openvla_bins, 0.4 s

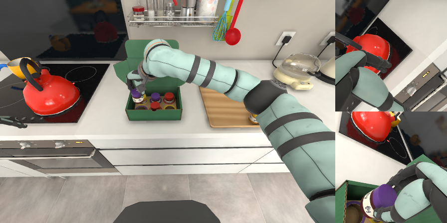R -121 -77 487, -10 59 80, -79 -53 30, 36, tips 13 14 105, 18 63 106, 3 62 105. L -457 82 359, 0 66 75, 3 75 -66, 81, tips 13 10 103, 18 -89 104, 3 -89 105. Base. Head -2 42. Camera 1365, 1 -66 -76

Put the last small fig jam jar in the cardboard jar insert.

128 135 137 128 128 128 67 128 128 128 128 128 128 128 128 128 128 128 128 128 128 128 255 128 128 128 128 128 128 128 128 128 128 128 128 128 128
